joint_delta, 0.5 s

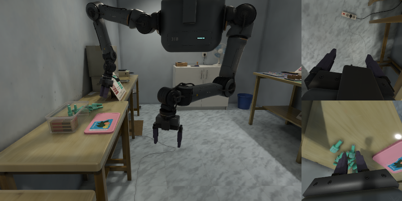R joints -7 111 -102 120 34 -17 99, 32 -590 92, 25 -19 -95, 35 93 -10, 28. L joints 8 -6 -38 86 -1 -96 39, 390 -38 14, 0 0 -100, 0 -100 0, 94. Torso joints 441. Base. Camera 1043 107 408, -91 -30 -29, -31 95 -1

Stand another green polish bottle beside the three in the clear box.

R520470446506598462617500 L500500499500500500500500 B500500500
